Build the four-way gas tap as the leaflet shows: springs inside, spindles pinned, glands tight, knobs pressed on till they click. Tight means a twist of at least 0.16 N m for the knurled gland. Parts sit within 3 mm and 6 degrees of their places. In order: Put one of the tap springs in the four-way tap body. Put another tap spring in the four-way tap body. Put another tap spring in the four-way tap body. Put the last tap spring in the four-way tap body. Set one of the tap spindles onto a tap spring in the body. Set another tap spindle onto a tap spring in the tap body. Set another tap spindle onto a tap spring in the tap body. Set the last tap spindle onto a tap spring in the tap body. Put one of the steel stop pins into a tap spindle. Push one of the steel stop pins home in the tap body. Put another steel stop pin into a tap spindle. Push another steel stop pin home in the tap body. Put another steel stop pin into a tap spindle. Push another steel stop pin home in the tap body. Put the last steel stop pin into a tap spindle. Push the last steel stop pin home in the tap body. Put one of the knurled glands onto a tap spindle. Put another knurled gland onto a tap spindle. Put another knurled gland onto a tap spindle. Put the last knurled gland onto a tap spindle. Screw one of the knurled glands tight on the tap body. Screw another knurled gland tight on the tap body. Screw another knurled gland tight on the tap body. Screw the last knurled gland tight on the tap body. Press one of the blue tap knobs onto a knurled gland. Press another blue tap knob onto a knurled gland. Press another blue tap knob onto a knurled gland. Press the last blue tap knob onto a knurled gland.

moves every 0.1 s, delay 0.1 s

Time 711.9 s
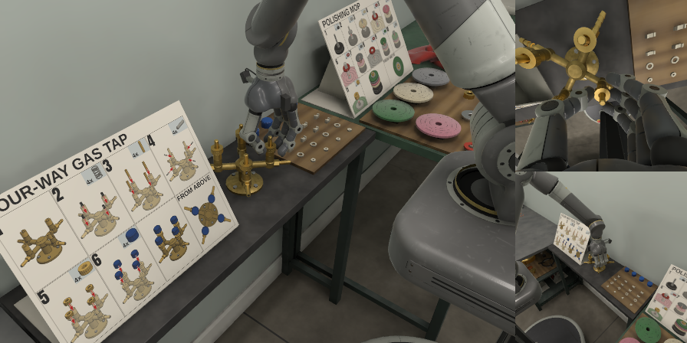C537 R510651476501600500590499543024t500477675i530516676m500524678r470514676e538514410

R501500499500539499500
R501500499500538499500
R501500499500538500500
R501500499500539500500
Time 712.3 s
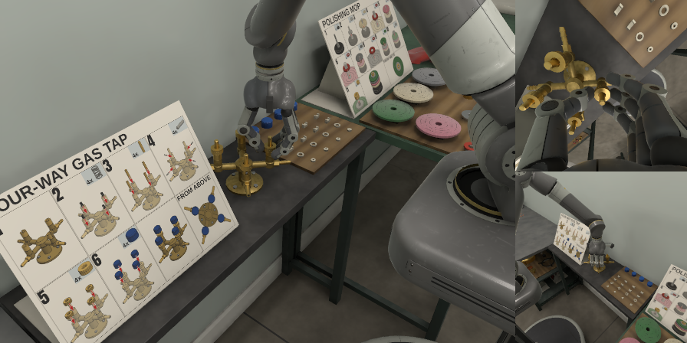C537 R510651476501600499599499483024t500477675i530516676m500524678r470514676e534516406

R501500498500539500500
R501500498500538500500
R501500498500538500500
R500500498500538500500t500510497i500499500m500490497
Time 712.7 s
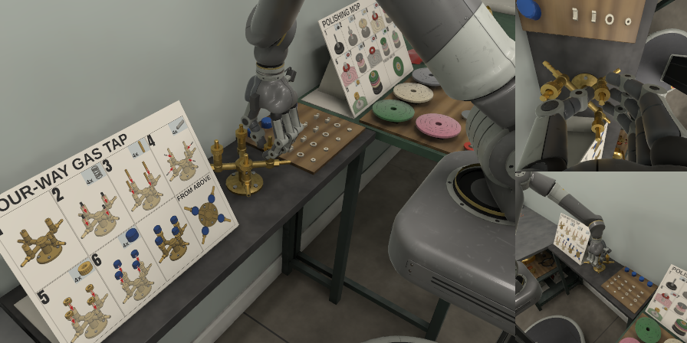C537 R510651476500600499571499430024t500477675i530516676m500524678r470514676e530519402

R500500498500539500500
R500500498500539500500
R499500498500538500500
R499501498500538500500
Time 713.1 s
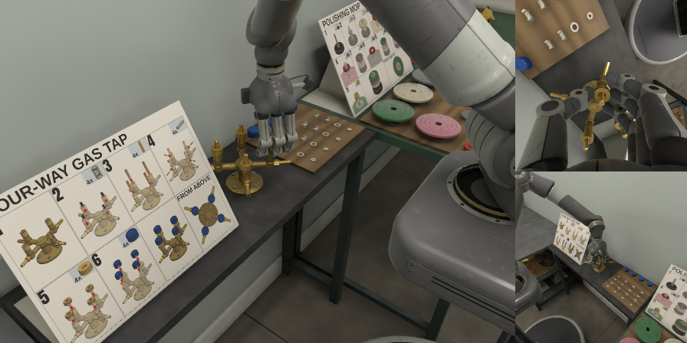C537 R510651476500600500519500402024t500477675i530515676m500524678r470514676e526522399

R499501498500539500500
R499500498500538500500
R498500498500538501500
R498501498500539501500
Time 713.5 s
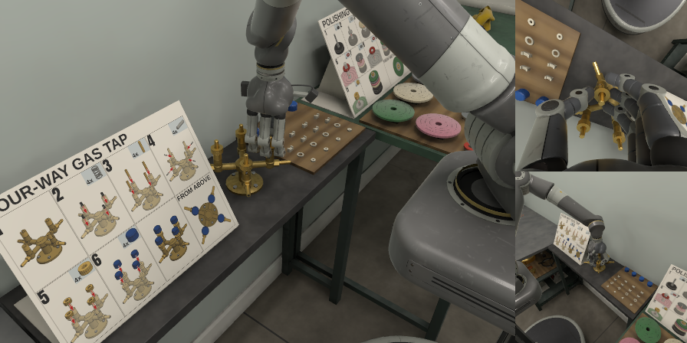C537 R511651476500600500460500408024t500477675i530515676m500524678r470514676e523525396

R498501498500539500500
R498500498500538500500
R498500499500538500500
R498501499500539500500
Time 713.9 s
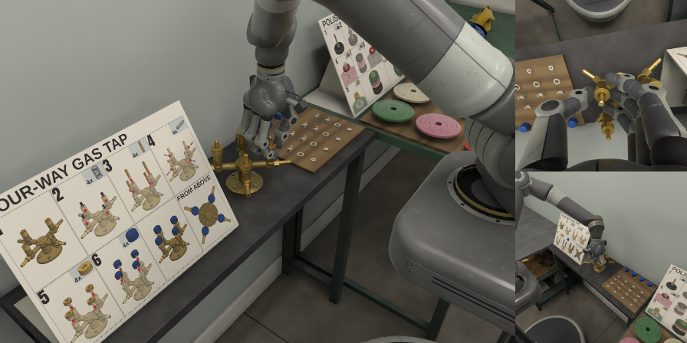C537 R511651476500600501415500448024t500477676i530515676m500524678r470514676e521528393

R498500499500539501500
R498500500500538501500
R498501500500538500500
R498500500500539500500
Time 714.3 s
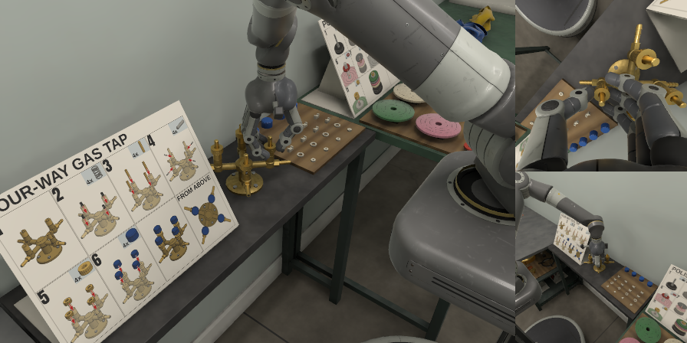C537 R511651476500600501400500506024t500477676i530515676m500524678r470514676e518531391

R498500500500539501500
R498501500500538501500
R498500500500537500500
R498500501500530500500
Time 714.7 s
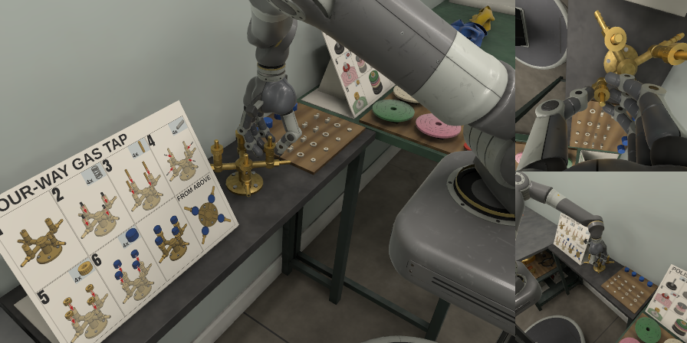C537 R511651476500600502421499562024t500477676i530515676m500524678r470514676e517533390

R498500501500521500500
R499500501500511500500
hold
hold
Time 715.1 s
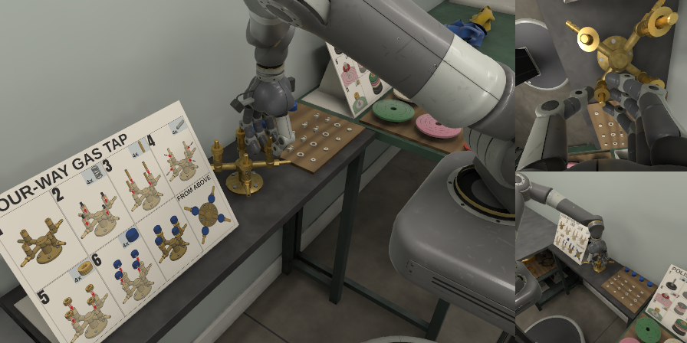C537 R510651476501600501441500581024t500477676i530515676m500524678r470514676e516534390

R500500500500500500500
hold
hold
hold
R500500500
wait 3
Rt500509497
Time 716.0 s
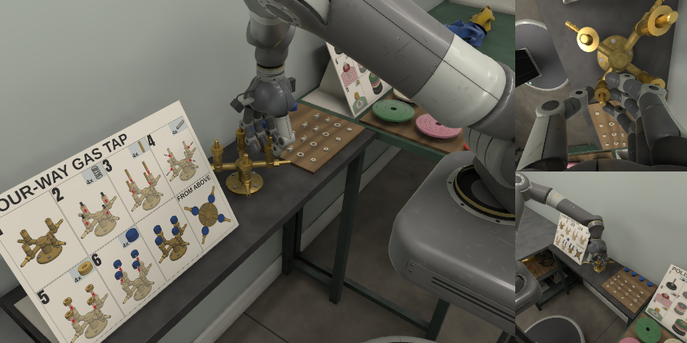C537 R511651476501600501441500581027t500476676i530515676m500526679r470514676e516533389

Rt500504499m500495499
Rt500499500m500501500
Rt500498500i500502500m500502500r500502500
Rt500497500i500503500m500503500r500503500
Rt500496500i500505500m500504500r500505500
Rt500492500i500511501m500506500r500512501
Rt500494500i500511502m500503500r500512502
hold
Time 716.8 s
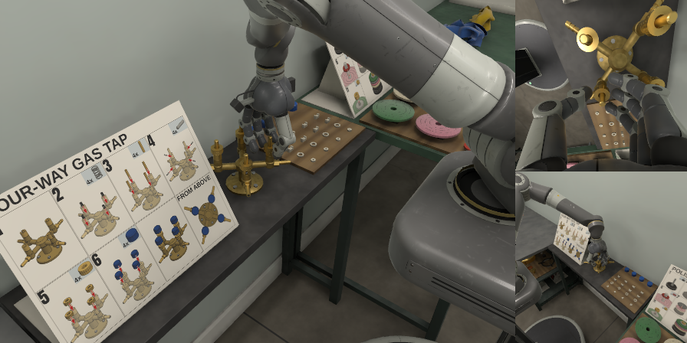C537 R511651476501600501441500581038t500470676i530524677m500531679r470524677e516533389

Ri500505501r500505501
Rt500499500i500503500m500499499r500503500
R500500500500496500500r500502500
R499500501500488501500
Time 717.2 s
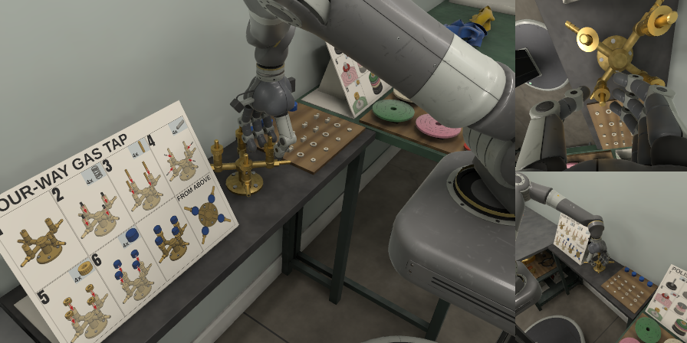C537 R511651476501600501439500579038t500468676i530529678m500530678r470529678e516533389

R499500501500476501500
R500500501500463500500
R500500500500456500500
R500500500500454500500
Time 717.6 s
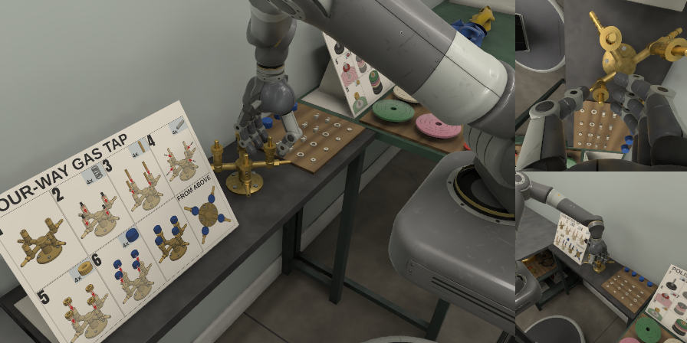C537 R510651476500600501408499538038t500468676i530530678m500530678r470530678e518531391

R500500500500454499500
R500500500500454499500
R500500500500454500500
R500499500500454500500
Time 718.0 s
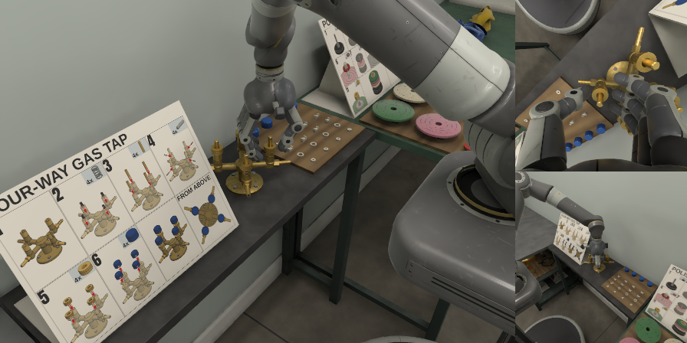C537 R510651476500600501405500468038t500468676i530530678m500530678r470530678e521528393

R500499500500454500500
R500500500500454500500
R500500499500454500500
R501500500500454500500
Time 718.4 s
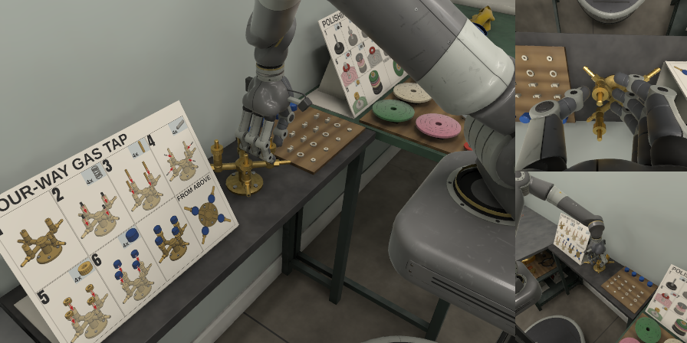C537 R510651476499600500450500413038t500468676i530530678m500530678r470530678e524525396

R500500500500454500500
R500500500500454500500
R500500500500454500500
R500499500500455500500
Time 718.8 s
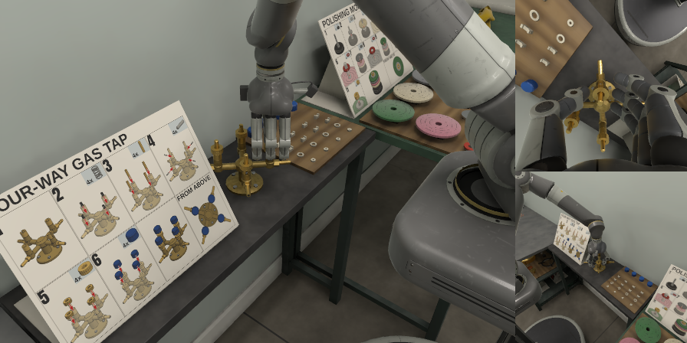C537 R510651476499600499520499402038t500468676i530530678m500530678r470530678e528521400

R500499500500454500500
R501500500500454500500
R501500500500454500500
R500500500500455500500
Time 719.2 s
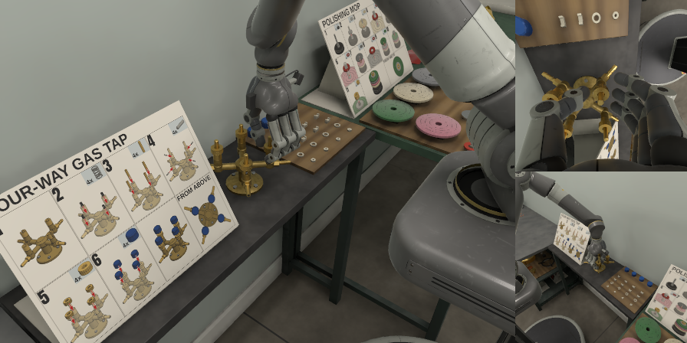C537 R511651476500600499580499439038t500468676i530530678m500530678r470530678e532518404

R499500500500463500500
R500500500500476500500
R500499500500489500500
R500500500500497500500
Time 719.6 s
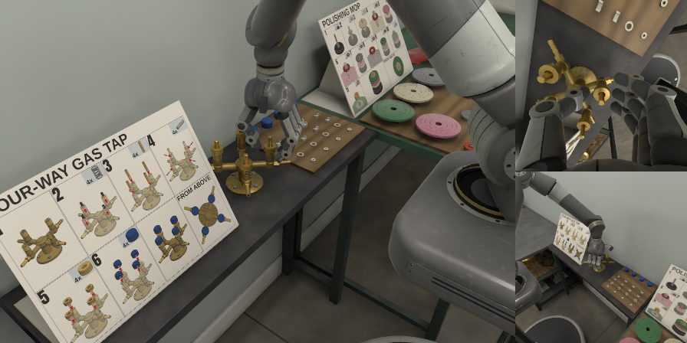C537 R510651476501600499597499476038t500468676i530530678m500530678r470530678e534516406

R500500500
R500500500500500500500t500501500
Rt500505500i500496500m500496500r500496500
hold
Rt500505500i500496500m500496500r500496500
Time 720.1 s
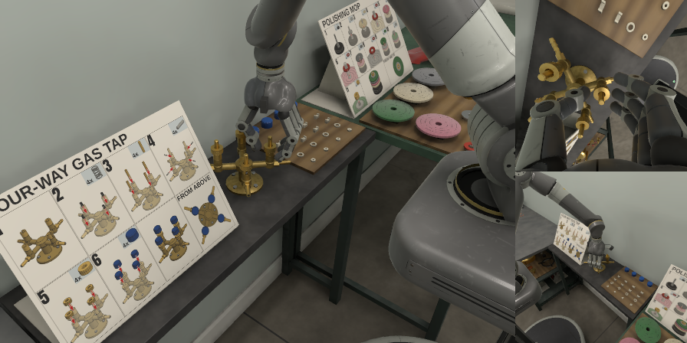C537 R510651476501600499597499476033t500471676i530527678m500527678r470527678e534516406

Rt500505500i500496500m500496500r500496500
Rt500505500i500496500m500496500r500496500
Rt500505500i500496500m500496500r500496500
Rt500501500i500496500m500501500r500496500
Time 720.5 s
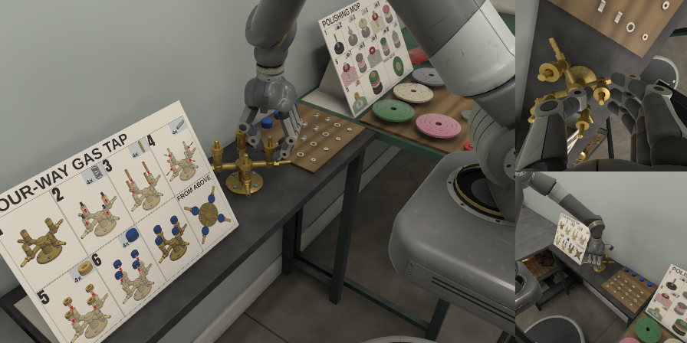C537 R510651476501600499597499476026t500475676i530523678m500525678r470523678e534516406

Ri500496500r500496500
Rt500499500i500496501r500496501
Ri500496500r500496500
R499500500i500495500r500495500
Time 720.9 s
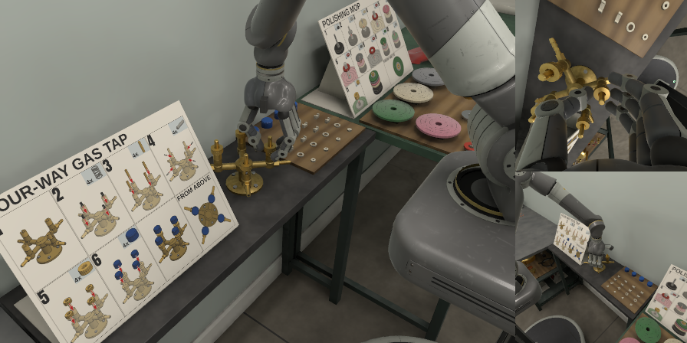C537 R510651476501600499597499476028t500475676i530519678m500526678r470519678e534516406

Ri500494500r500494500
R499500501i500495500r500495500
Ri500495500r500495500
Ri500494500r500494500
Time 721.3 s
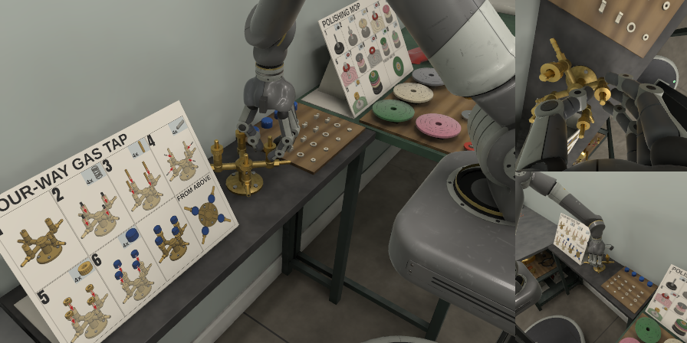C537 R510651476501600499597499476029t500475676i530513678m500527678r470513678e534516406

Ri500495500r500495500
Rt500502500i500499500r500500499
Rt500514495i500495497m500493498r500496497
Rt500524490i500490495m500487496r500491495
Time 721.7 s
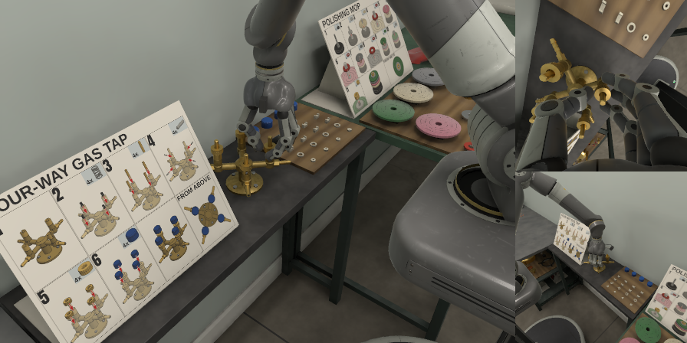C537 R510651476501600499597499476026t500477676i530509678m500526678r470509677e534516406

Rt500529486i500487493m500483495r500487494
Rt500526487m500483494
Rt500524488i500494497m500479493r500493497
Rt500523489m500478493
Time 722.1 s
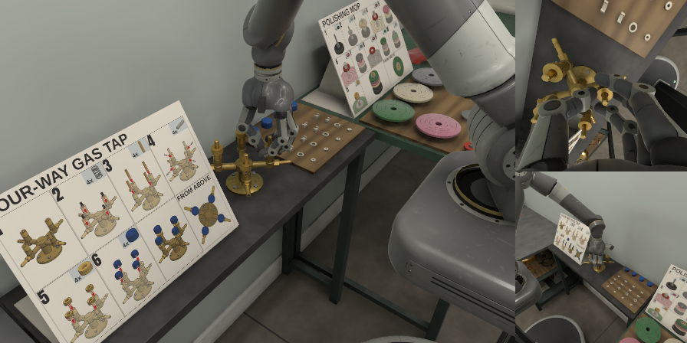C537 R509651476501600499597499476022t500483674i530496671m500528678r470497672e534517406

Ri500499500r500498500
Rm500477493
hold
Ri500499500
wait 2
R503499499500502500500
R503499499500505500500
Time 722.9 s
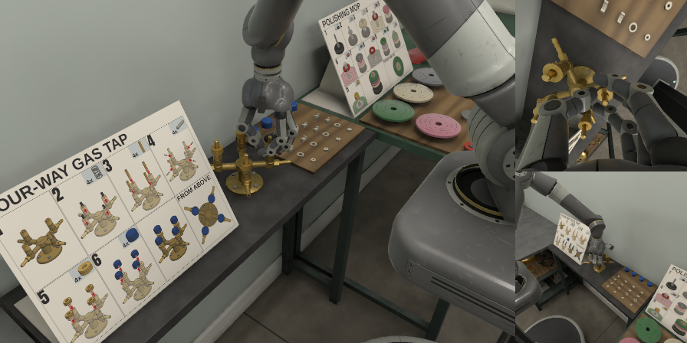C537 R509651476501600499597499476022t500483674i530495671m500528678r470495672e534517406

R503500500500509500500
R504499500500513500500
R504499499500515500500
R504500499500516500500
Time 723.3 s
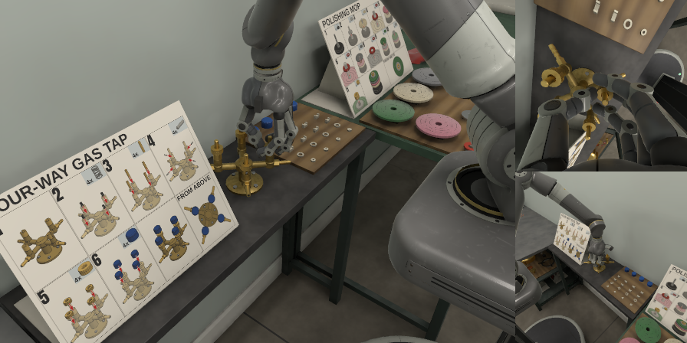C537 R509651476501600499592499461022t500483674i530495671m500528678r470495672e532517405

R504499499500516500500t500523490m500476492r500499500
R503499499500515500500
R503500499500515500500
R503500498500516500500
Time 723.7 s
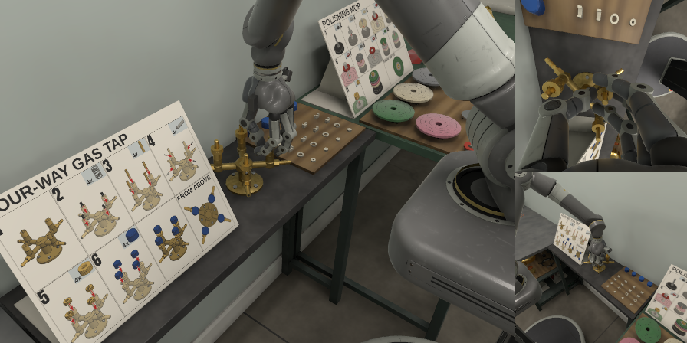C537 R509651477501600499580499440022t500483674i530495671m500528678r470494672e531519404

R503500498500515500500
R503500498500515500500
R503500498500516500500
R503500498500516500500
